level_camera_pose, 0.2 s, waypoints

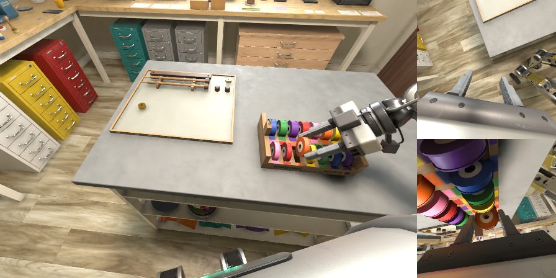R 249 354 257, -66 74 7, -10 0 -99, 51. L -389 210 132, 7 94 34, 76 17 -63, 61. Base. Head -14 52. Camera 427, 0 79 62, 100 0 0
R562588314434574507490500401051 L403553283507594534576517437061 B500500500 E500500

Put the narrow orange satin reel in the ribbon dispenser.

R562589314434574507490500401045
